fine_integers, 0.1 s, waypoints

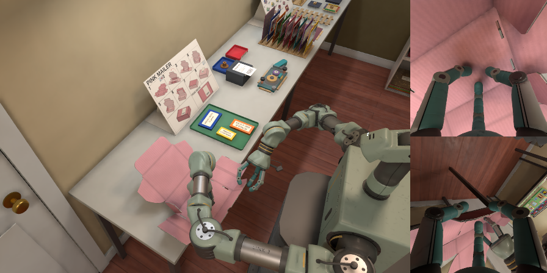R 375 -118 44, 18 70 -70, 17 67 72, 44, tips 0 -30 147, 26 15 147, -26 15 147. L 531 26 19, 2 14 -99, 17 97 15, 29, tips 0 23 146, 20 -11 146, -19 -11 146. Base. Camera 270 568 1105, 26 -61 -75, -92 -39 0
37450,-11839,4414,3495,27858,11798,4383,0,-2971,14653,2625,1492,14657,-2588,1484,14661,53127,2553,1930,2688,31110,2283,2933,0,2296,14638,2000,-1115,14648,-1912,-1114,14638,0,0,0

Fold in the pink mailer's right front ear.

40556,-12302,6567,3388,27846,11811,4400,0,-2980,14651,2643,1511,14665,-2681,1511,14662,52995,2538,324,2703,31116,2295,4490,0,2351,14632,2066,-2433,14998,-2414,-2534,14988,22,-29,-1
